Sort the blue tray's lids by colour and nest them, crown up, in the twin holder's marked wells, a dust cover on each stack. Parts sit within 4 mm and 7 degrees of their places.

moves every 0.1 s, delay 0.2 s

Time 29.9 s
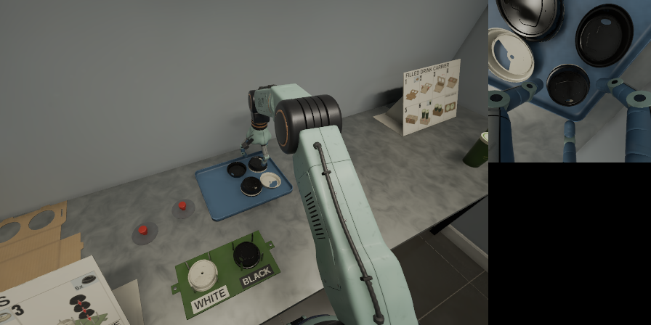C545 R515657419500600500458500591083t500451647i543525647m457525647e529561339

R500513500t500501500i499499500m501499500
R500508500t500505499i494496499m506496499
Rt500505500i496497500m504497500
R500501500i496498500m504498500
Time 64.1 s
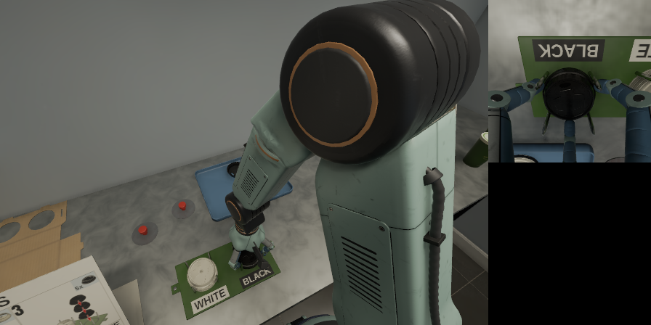C545 R502660322500600500400500510080t500452646i541524646m459524647e524518293

R501458506
R502466514
R502481530
R502495543t500499500m499500500
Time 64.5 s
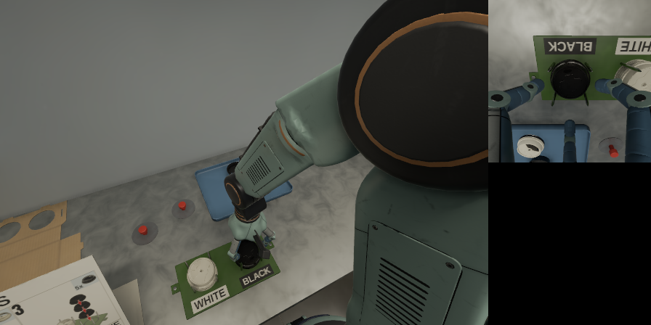C545 R502643327500600500400500510080t500452647i542524646m459524647e532512282

R503503550
R504505553
R504506553
R503506553t500499500i501501500
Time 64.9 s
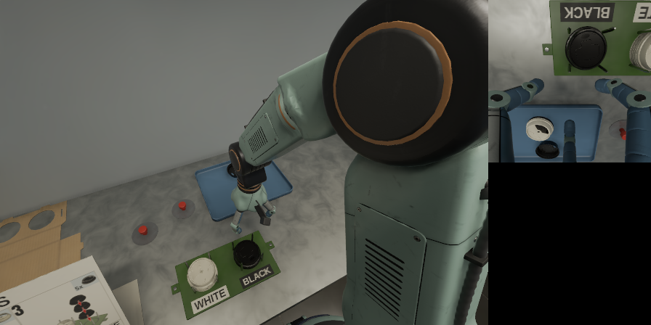C545 R504644345500600499400500509081t500451647i542524646m458524647e529517293

R503506554
R503506554
R504509556
R504512554i501500500m499501500
